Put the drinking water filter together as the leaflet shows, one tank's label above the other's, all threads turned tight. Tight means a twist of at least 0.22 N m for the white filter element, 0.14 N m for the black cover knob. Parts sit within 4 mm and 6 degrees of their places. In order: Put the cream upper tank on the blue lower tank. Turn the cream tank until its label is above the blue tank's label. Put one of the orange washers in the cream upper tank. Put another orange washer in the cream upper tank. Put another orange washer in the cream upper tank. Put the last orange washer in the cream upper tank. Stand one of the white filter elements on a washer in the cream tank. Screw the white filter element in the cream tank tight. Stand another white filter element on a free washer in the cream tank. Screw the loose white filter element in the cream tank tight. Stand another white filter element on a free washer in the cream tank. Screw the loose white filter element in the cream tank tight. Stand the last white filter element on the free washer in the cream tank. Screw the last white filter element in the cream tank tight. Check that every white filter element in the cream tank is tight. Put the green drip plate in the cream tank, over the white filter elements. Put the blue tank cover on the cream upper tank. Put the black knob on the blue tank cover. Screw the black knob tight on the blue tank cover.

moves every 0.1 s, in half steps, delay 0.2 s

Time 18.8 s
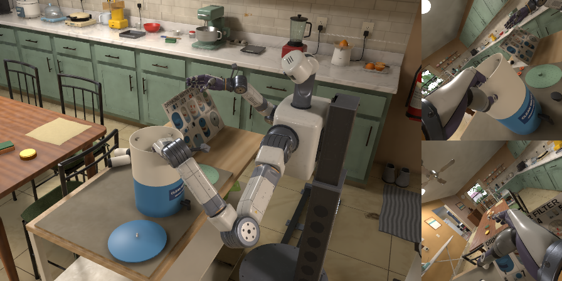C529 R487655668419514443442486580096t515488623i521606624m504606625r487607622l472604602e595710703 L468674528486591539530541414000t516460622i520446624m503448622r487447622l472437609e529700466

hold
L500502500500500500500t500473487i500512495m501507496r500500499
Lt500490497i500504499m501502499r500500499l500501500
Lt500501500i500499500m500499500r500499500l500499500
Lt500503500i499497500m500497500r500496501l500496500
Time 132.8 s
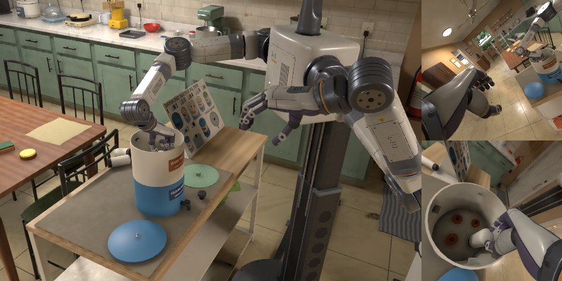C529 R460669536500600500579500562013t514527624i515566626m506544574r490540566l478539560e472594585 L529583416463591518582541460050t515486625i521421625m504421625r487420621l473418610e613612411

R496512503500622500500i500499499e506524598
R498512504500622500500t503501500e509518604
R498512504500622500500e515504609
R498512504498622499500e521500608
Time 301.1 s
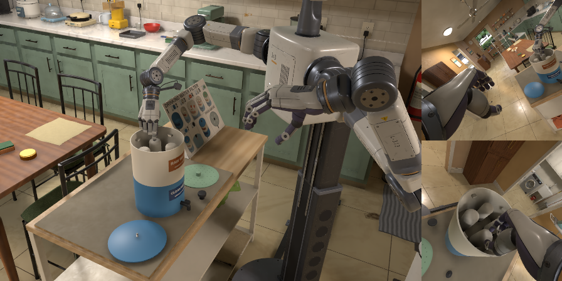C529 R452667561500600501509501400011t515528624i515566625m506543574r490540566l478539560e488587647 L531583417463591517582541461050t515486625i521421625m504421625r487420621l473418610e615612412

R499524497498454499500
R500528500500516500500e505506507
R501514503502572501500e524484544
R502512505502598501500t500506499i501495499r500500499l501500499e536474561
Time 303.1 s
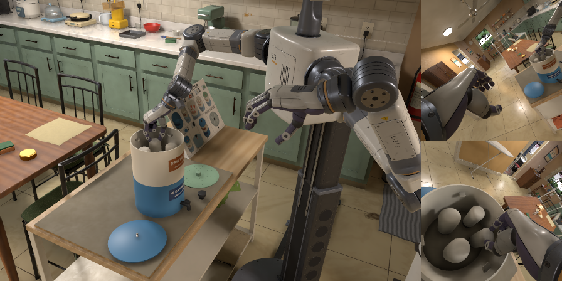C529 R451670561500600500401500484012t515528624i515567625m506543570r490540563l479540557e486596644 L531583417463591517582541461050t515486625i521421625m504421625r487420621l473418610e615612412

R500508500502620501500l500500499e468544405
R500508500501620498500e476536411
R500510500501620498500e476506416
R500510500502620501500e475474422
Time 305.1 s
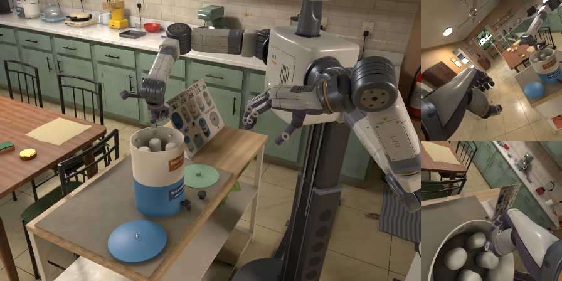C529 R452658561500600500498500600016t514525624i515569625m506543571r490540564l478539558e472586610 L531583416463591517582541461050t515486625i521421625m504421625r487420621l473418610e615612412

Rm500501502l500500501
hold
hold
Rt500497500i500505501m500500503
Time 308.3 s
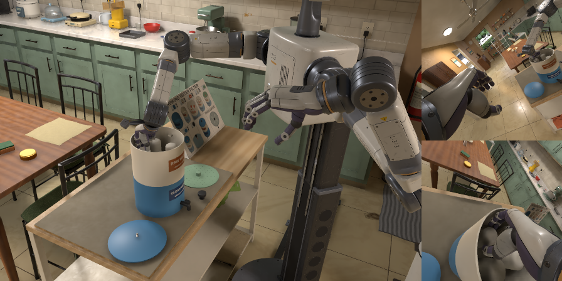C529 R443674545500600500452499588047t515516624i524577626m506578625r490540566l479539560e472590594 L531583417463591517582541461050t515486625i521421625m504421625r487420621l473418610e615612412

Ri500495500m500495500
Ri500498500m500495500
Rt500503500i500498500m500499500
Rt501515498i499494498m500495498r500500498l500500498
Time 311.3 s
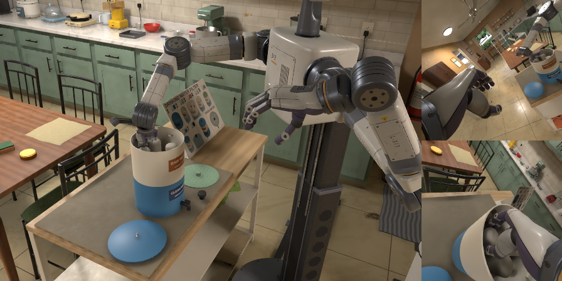C529 R443675545500600500484500599040t508518624i526572625m507574625r490543556l478542551e472595590 L531583417463591517582541461050t515486625i521421625m504421625r487420621l473418610e615612412

R500502500t505495500i499510500r500498506l500499503
Rt505498501i498506500m500503500r500499504l501497504
R500500500t503501501i499501500r500497504l501499505
R500486500t502502500m499499500r500498504
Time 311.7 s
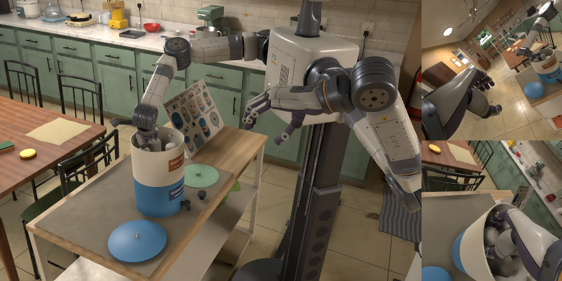C529 R443675545500600500485500599054t512512624i525581625m507581625r490541559l478540553e472595590 L531583416463591517582541461050t515486625i521421625m504421625r487420621l473418610e615612412

R500466500t501500500m499500500l500500503
R500454500500496500500t501500500
R500454500500488500500r500500502l500500502
R501450498500474500500
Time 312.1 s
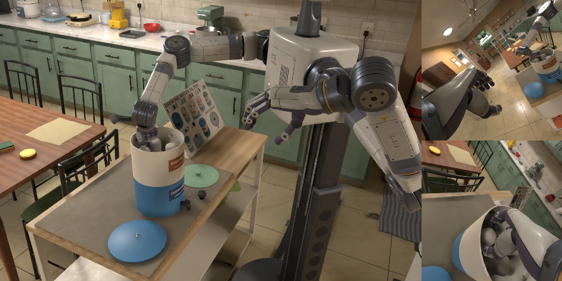C529 R443671545500600500485500599052t514513624i524581626m506580625r490539564l478539558e472594591 L531583416463591517582541461050t515486625i521421625m504421625r487420621l473418610e615612412

R500444496500458500500r500501501l501500501
R501440494500446500500r500501501e500446527
R504438493500438500500
R505438494500434500500
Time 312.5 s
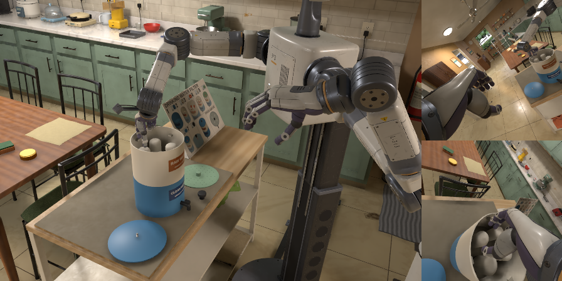C529 R443660544500600500463500593052t515513625i524580626m506580625r490540565l479539560e472587595 L531583416463591517582541461050t515486625i521421625m504421625r487420621l473418610e615612412

R507444495500430500500
R510452494500430500500e510454550
R513462493500428500500
R515474492500426500500
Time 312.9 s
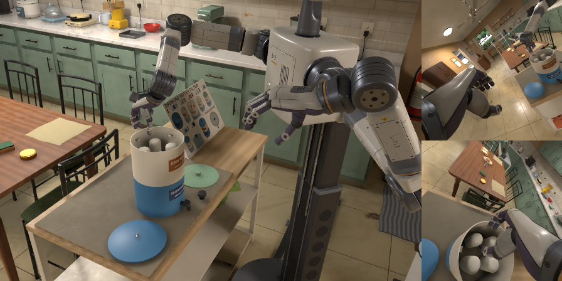C529 R445647542500600500421500561052t515513625i524580626m506580625r490540566l479539560e473574606 L531583417463591517582541461050t515486625i521421625m504421625r487420621l473418610e615612412

R519486494500424500500
R523502491500426500500e513494557
R527518491500426500500e513502552
R531540489500432500500e509516543
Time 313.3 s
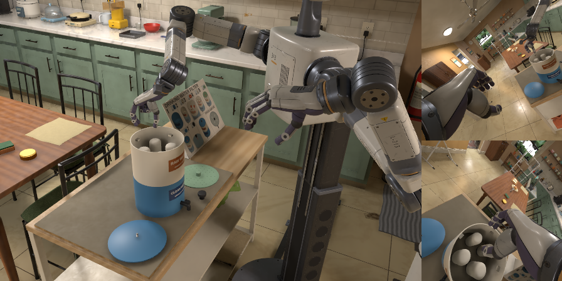C529 R448644541500600500402500519052t515513625i524580626m506580625r490540566l479539560e475571615 L531583416463591517582541461050t515486625i521421625m504421625r487420621l473418610e615612412

R533558488498438499500e506530532
R536574487498444499500e501538519
R534580486500454500500
R529572488500466500500
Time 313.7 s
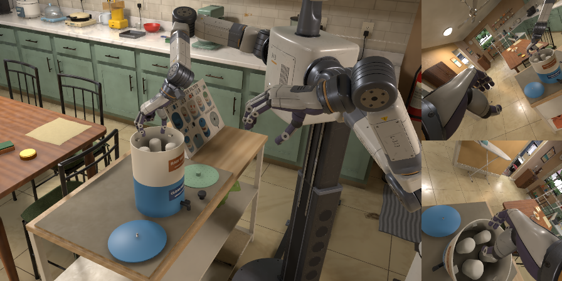C529 R454652539500600500404500472052t515513625i524580626m506580625r490540566l479539560e477573623 L531583417463591517582541461050t515486625i521421625m504421625r487420621l473418610e615612412

R523558491500478500500
R512544495498488499500
R505538498
R502538501
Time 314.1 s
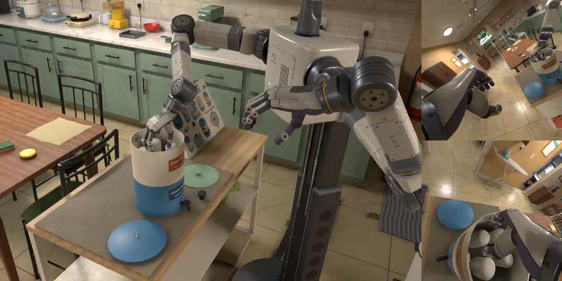C529 R460666537500600500412500452052t515513625i524580626m506580625r490540566l479539560e476581624 L531583416463591517582541461050t515486625i521421625m504421625r487420621l473418610e615612412

R500536500t500502500i500498500m500498500e497518489
R500526500t500505500i500495500m500495500
Ri500495500
Rt500505500i500495500m500495500
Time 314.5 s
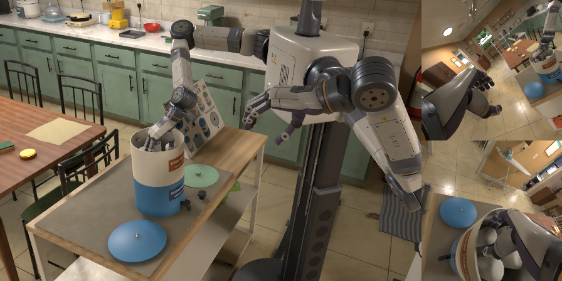C529 R460674536500600500413500451050t515514625i524579626m506579625r490540566l479539560e476586623 L531583417463591517582541461050t515486625i521421625m504421625r487420621l473418610e615612412

Rt500504500i500494500m500495500
Rt500504500i500499500m500498500
Rt500501500i499498500
Rt501513497i499493498m500494498r500500498l500500498
Rt502523494i499487497m500489496r500500497l500500497
Rt502528492i498484496m500486495l501500497
Rr500500497l501501497
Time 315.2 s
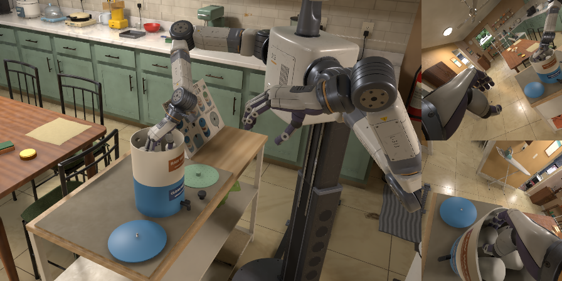C529 R460674536500600500413500451039t515520624i524574625m506574625r490540565l479539559e475587623 L531583416463591517582541461050t515486625i521421625m504421625r487420621l473418610e615612412

Rt502527492i498484497m500485496r500500497
Rl500500498
Rr500500497l500500498
hold
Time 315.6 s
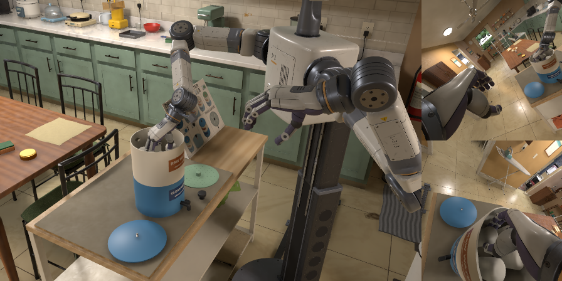C529 R460674536500600500413500451037t515521624i524574625m506573625r490540561l479540555e475587623 L531583416463591517582541461050t515486625i521421625m504421625r487420621l473418610e615612412

Rt502528492i498484496r500501497l500501498
R500502500
R500506500
R500508500500504500500r500501499l500501498
R500508500500516500500
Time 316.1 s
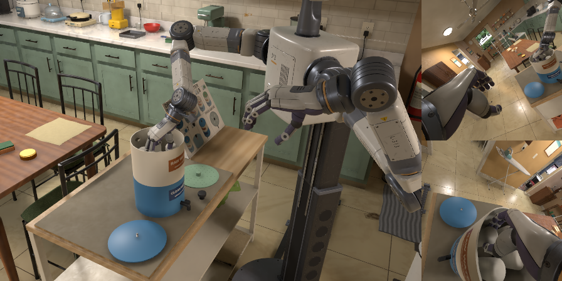C529 R460674536500600499413500451037t515521624i524573625m506573625r490541558l478541553e475587623 L531583416463591517582541461050t515486625i521421625m504421625r487420621l473418610e615612412

R499508502500526500500
R499508502501532498500r499501499
R499508502503534499500
R498508504502536501500t508528492i498486497r500501499e492512471
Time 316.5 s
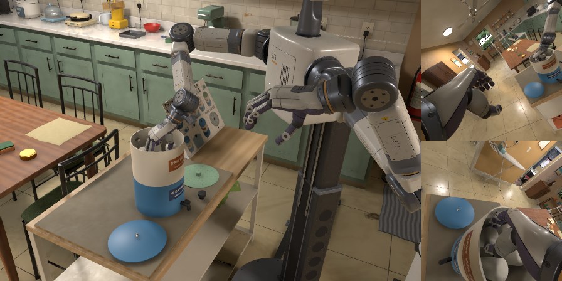C529 R460674536500600499407500464037t511521624i525572625m507574625r490542557l478542551e475589620 L531583416463591517582541461050t515486625i521421625m504421625r487420621l473418610e615612412

R500508504500532500500
Rt512528492i497487497
hold
Rt514528492m498484495
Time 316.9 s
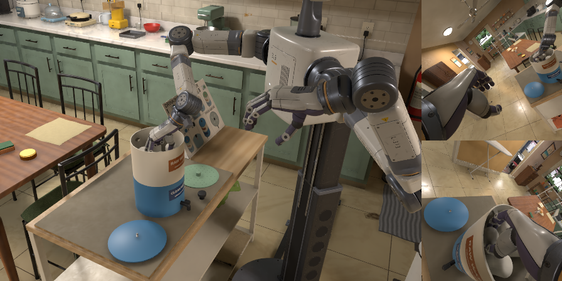C529 R460674536499600499402499481036t508521624i526571625m508574625r490543556l478542551e474591616 L531583416463591517582541461050t515486625i521421625m504421625r487420621l473418610e615612412

hold
Rt514526493i497488497m498485495
Rt507512498i499494499m499493498
Rt500499500i500501500m501500500
Rt500498500i500503500m501503500
Rt500496500i500505500m500504500
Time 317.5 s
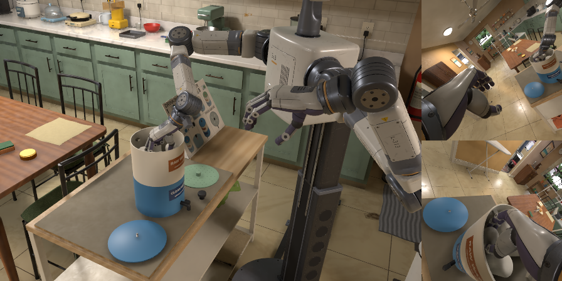C529 R460674536499600499402499482037t509521624i525572625m507574625r490543556l478542551e474591616 L531583416463591517582541461050t515486625i521421625m504421625r487420621l473418610e615612412

Rt502492500i499507500m499507500r500498502l500499501
R500500500500502500500t504494500i498506500m499505500r500498506l501498506
Rt505497501i498503500m499501500r500500505l500499504
Ri499500500r500500503l500499503
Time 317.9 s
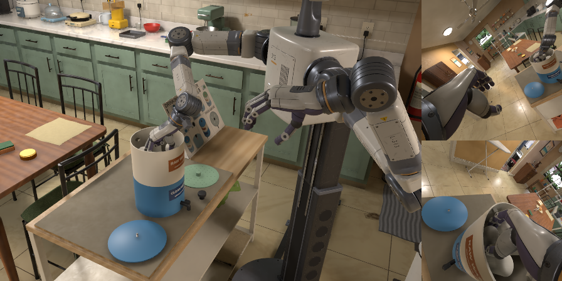C529 R460675537500600500401500483047t509516624i526577625m507579625r490542556l478541551e474591616 L531583417463591517582541461050t515486625i521421625m504421625r487420621l473418610e615612412

R500486500t503501500r500500502l500500502
R500464500t502500500i500501500m500501500
R496444498500494500500i500501500m500501500r500500502
R495434497500486500500r500500502l500500502e505454516
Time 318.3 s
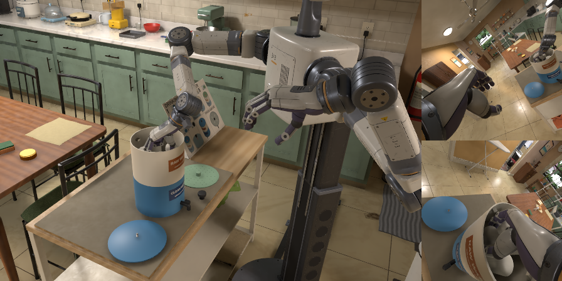C529 R460674536500600500401500484052t514513624i524580625m506580625r490541562l478540556e474591616 L531583416463591517582541461050t515486625i521421625m504421625r487420621l473418610e615612412

R491422495500474500500e509440530
R490410493500460500500r500500502
R489408499500446500500l501500501
R493414505500436500500
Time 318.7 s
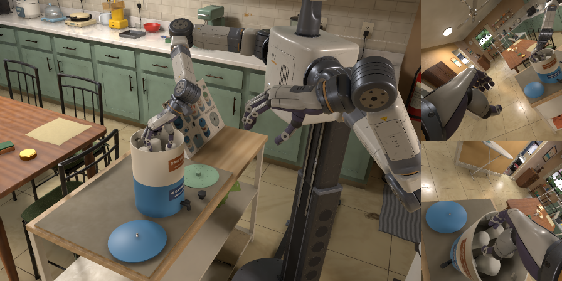C529 R459661536500600500403500474053t515513624i524581625m506581625r490541564l478540558e475582620 L531583416463591517582541461050t515486625i521421625m504421625r487420621l473418610e615612412

R496434516500428500500r500499501
R502456522500424500500l500499501e536468561
R507484526500426500500
R509504527500430500500
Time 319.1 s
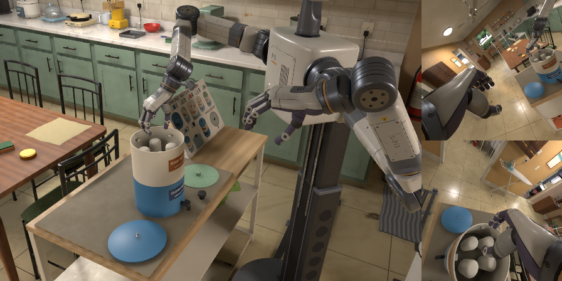C529 R458645537500600500423500436053t515513624i524581625m506581625r490541566l479540559e481572633 L531583416463591517582541461050t515486625i521421625m504421625r487420621l473418610e615612412

R511520531500432500500
R513534532500432500500e511540531
R517546532500432500500e508560529
R523558534500430500500
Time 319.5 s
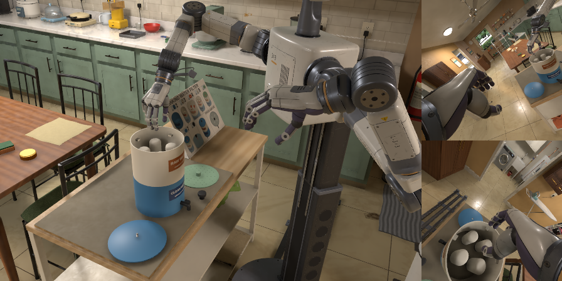C529 R459644542500600500463500407053t515513624i524581625m506581625r490540566l479539560e486571642 L531583416463591517582541461050t515486625i521421625m504421625r487420621l473418610e615612412

R525564531500428500500
R525568529500430500500
R524566524500436500500
R520554517500450500500
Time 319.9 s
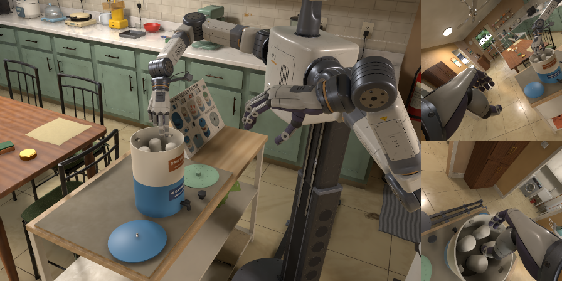C529 R464656550500600500516500401053t515513624i524581625m506581625r490540566l479539560e486586645 L531583417463591517582541461050t515486625i521421625m504421625r487420621l473418610e615612412

R514542512500464500500e490520484
R507536508500480500500
R503536504
R500538500
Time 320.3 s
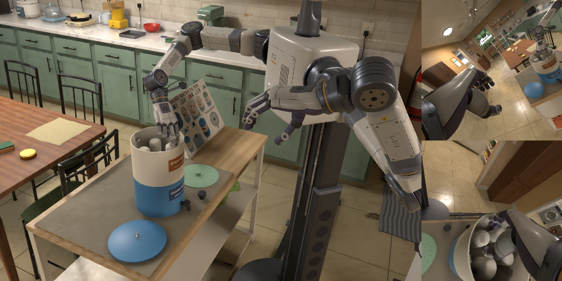C529 R468666553500600500545500411053t515513624i524581625m506581625r490540566l479539560e485591643 L531583416463591517582541461050t515486625i521421625m504421625r487420621l473418610e615612412

R500534500t500505500i500495500m500495500
R500522500
Rt500505500i500495500m500495500
Rt500504500i500495500m500495500
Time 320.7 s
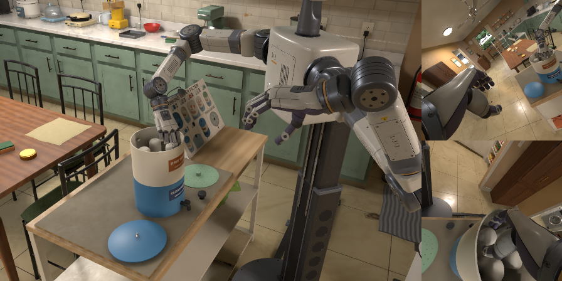C529 R468673553501600500548500412051t515514624i524580625m506580625r490540566l479539560e484594641 L531583417463591517582541461050t515486625i521421625m504421625r487420621l473418610e615612412

Rt500504500i500495500m500495500
Rt500499500i500499500m500499500
Rt501510498i499496499m500495498r500500499l500501499
Rt502521495i499491498m500491497r500500497l501500497
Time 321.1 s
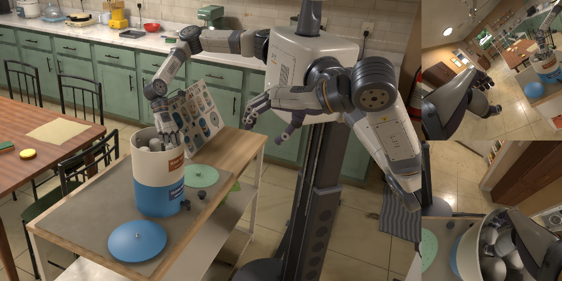C529 R468674553500600500548500412041t515518625i524574626m506574626r490540566l479539560e484595641 L531583416463591517582541461050t515486625i521421625m504421625r487420621l473418610e615612412

Rt502529492i499486497m499486495l501500497
Rr500500497l501501497
Rt502528492i498485496m499485495r500500497l501500497
Ri498485497r500500497l500500498
Rr500500497l500500498
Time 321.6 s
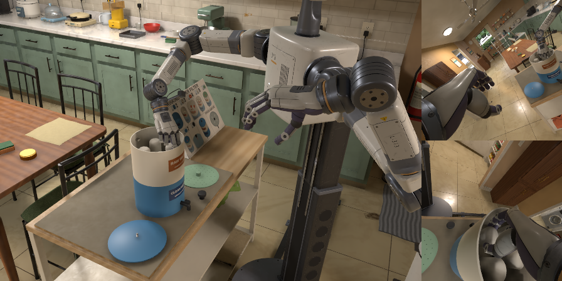C529 R468674553500600500548500412037t515521624i524573625m506574625r491540563l479539557e484595641 L531583417463591517582541461050t515486625i521421625m504421625r487420621l473418610e615612412

hold
R500502500t503528492r500500497l500501498
R500506500
R500508500500506500500
R500508500500518500500m500486496r499501499l500501499
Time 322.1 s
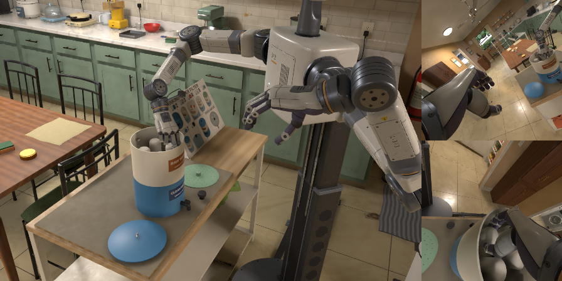C529 R468674553500600500548500412037t515521624i524573625m505573625r491540558l479540553e484595641 L531583417463591517582541461050t515486625i521421625m504421625r487420621l473418610e615612412

R500508500500530500500
R500508500500534500500e507488513
R498508499500534500500t506528492r500502499l500501499
R497508501500534500500
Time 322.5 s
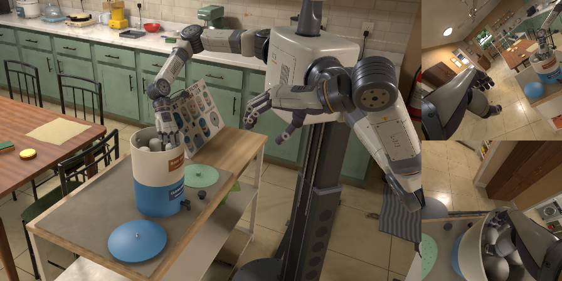C529 R468674553500600500535500406037t512521624i524572625m506574625r490540557l478541552e485594643 L531583417463591517582541461050t515486625i521421625m504421625r487420621l473418610e615612412

R496508500500528500500t510529492i497488497
R496508500500516500500
Rt513529492m499485495r500501499
hold
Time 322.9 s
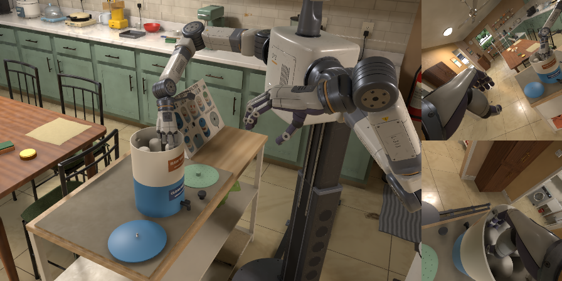C529 R468674553500600499517499401037t509521624i525571625m506574625r490542556l478542551e487592645 L531583417463591517582541461050t515486625i521421625m504421625r487420621l473418610e615612412

Rt515529492i497487497
Rt511522495i498490498m500488497
Rt504508499i499497499m500496499
Rt499499500i500501500m500501500
Rt499497500i500503500m500503500
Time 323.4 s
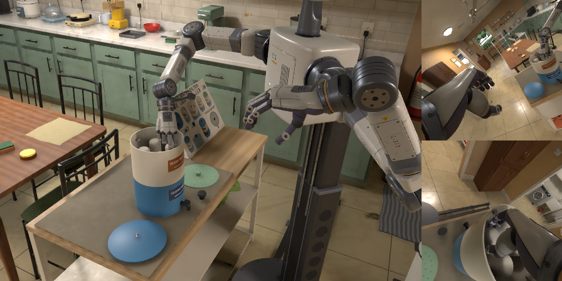C529 R468674553500600499517499401037t509520624i525571625m506574625r490543556l478542551e487592645 L531583417463591517582541461050t515486625i521421625m504421625r487420621l473418610e615612412

Rt500495500i500505500m500505500
Rt504493500i499507500m500507500r500497503l500498504
Rt505496500i499506500m500503500r500498506l500499503
Rt505498501i499503500r500499504l501498505
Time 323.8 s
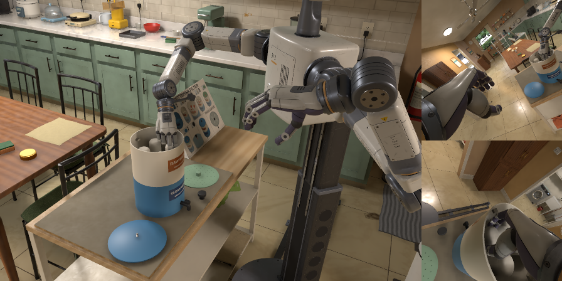C529 R468675553500600499515499401046t509516624i525576625m506578625r490543556l478542551e487592645 L531583416463591517582541461050t515486625i521421625m504421625r487420621l473418610e615612412

R502496501r500501505l500500503
R500478500t502501500m500499500r500500505l500500503
R500460500t501500500m500501500r500499505l500500502
R497460501500494500500m500501500r500500502
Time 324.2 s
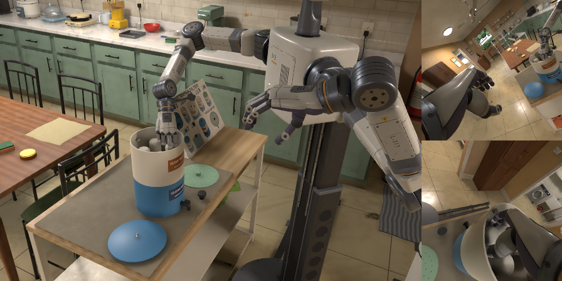C529 R468675553500600500515500401052t514513625i524580625m506580625r490541562l478540556e487592645 L531583417463591517582541461050t515486625i521421625m504421625r487420621l473418610e615612412

R497468501501484498500i500501500r500500501l500500501
R494476499501466498500l500500501
R489480499500450500500e481500472
R484480501500434500500l501499501
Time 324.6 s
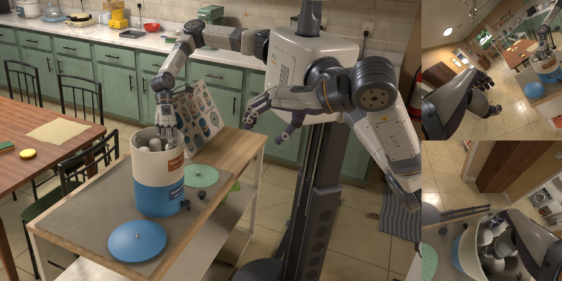C529 R468667553500600500523500403053t515513624i524581625m506581625r490541566l478540558e488589647 L531583417463591517582541461050t515486625i521421625m504421625r487420621l473418610e615612412

R481478501500426500500l501499501
R480480503500422500500
R477482506500422500500e468500436
R474486511502420501500e467496429
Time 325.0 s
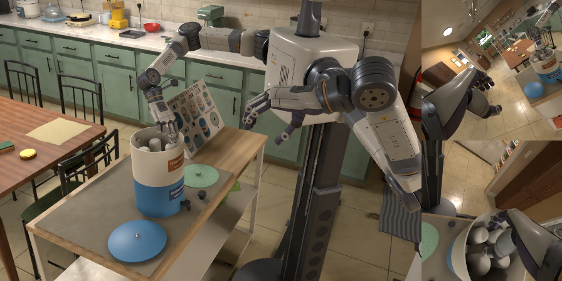C529 R464663554500600500569500428053t515513624i524581625m506581625r490540566l479539559e481591637 L531583416463591517582541461050t515486625i521421625m504421625r487420621l473418610e615612412

R469492516502422501500e472496432
R466504523502422501500e476502433
R462514525500424500500e480506435
R466524525502428501500e485508443
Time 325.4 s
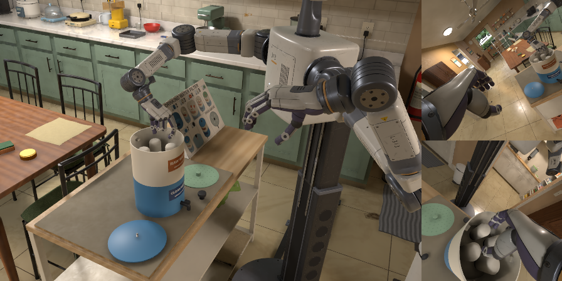C529 R458661557500600500597500475053t515513624i524581625m506581625r490540566l479539559e476591623 L531583416463591517582541461050t515486625i521421625m504421625r487420621l473418610e615612412

R471526521502434501500e487508446
R481524515502446501500e491504457
R489520508502460501500e495506470
R495524504502478501500e497508480
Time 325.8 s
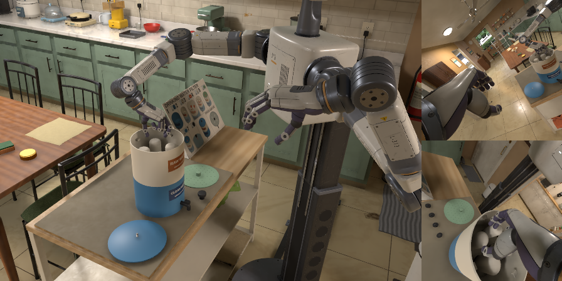C529 R452665561500600500599500517053t515513624i524581625m506581625r490540566l479539559e474592615 L531583417463591517582541461050t515486625i521421625m504421625r487420621l473418610e615612412

R499532502e499516488
R498536499
R498534499t500505500i500495500m500495500
R500524500
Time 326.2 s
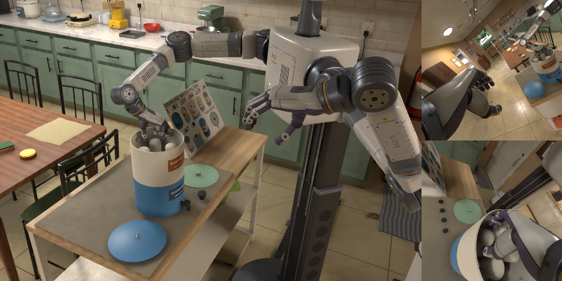C529 R452670561500600500595500531053t515513624i524581625m506581625r490540566l479539559e473594610 L531583416463591517582541461050t515486625i521421625m504421625r487420621l473418610e615612412

Rt500505500i500495500m500495500
Rt500504500i500495500m500495500
Rt500499500i500495500m500495500
Ri500495500m500495500
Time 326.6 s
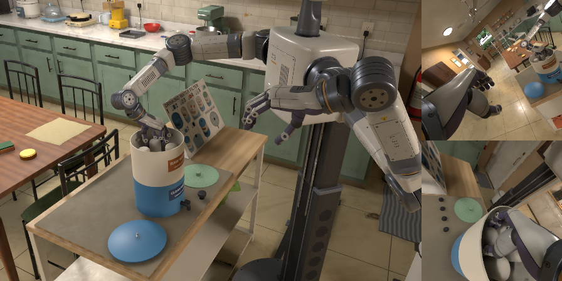C529 R451674561500600500595500530044t515517625i524576625m506576625r490540566l479539559e473597609 L531583416463591517582541461050t515486625i521421625m504421625r487420621l473418610e615612412

Ri500498500m500500499
Rt501512498i499497499m500496498r500500499l500500499
Rt502524495i499492498m500491497r500500497l500500497
Rt502530492i498487497m499486496
Rt502528493i498486497r500500497l501500497
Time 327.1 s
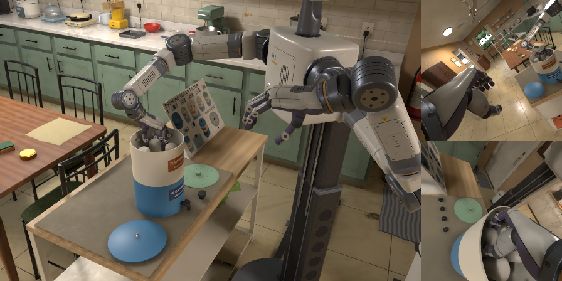C529 R451674561500600500595500530040t515518624i524572625m506573625r490540565l479539559e473597609 L531583417463591517582541461050t515486625i521421625m504421625r487420621l473418610e615612412

Ri498485496m499484495r500500497l501501498
Rl501501498
Rt503529492m500485495r500500497l500500498
hold
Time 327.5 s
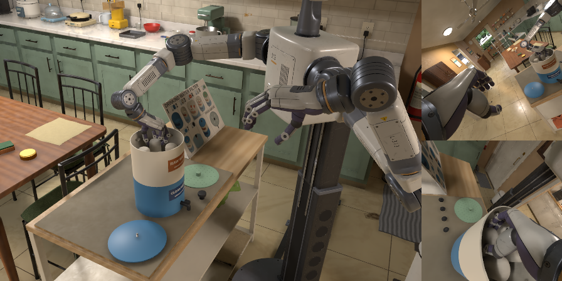C529 R451674561500600500595500530037t515519624i523571625m506572625r491540561l479540555e473597609 L531583417463591517582541461050t515486625i521421625m504421625r487420621l473418610e615612412

Ri499487497r499500497l500500498
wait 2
R500504500t502529492r500501498l500501499
R500508500500502500500
R500508500500512500500
R500508500500524500500r500502499l500501499
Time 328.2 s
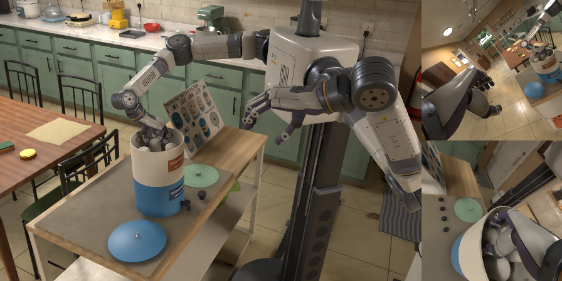C529 R451674561500600500595500530037t515519624i524571625m506572625r490541557l478541552e473597609 L531583417463591517582541461050t515486625i521421625m504421625r487420621l473418610e615612412

R500508500500532500500
R500508500500534500500
R501508498500534500500e502502517
R499508497500532500500t508528492
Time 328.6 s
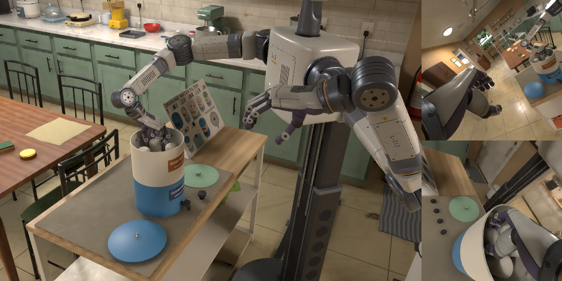C529 R451675562500600500599500515037t512519624i525570625m507573625r490543556l478542551e473598611 L531583417463591517582541461050t515486625i521421625m504421625r487420621l473418610e615612412

R499506497500522500500
hold
Rt511529493i497488497
hold
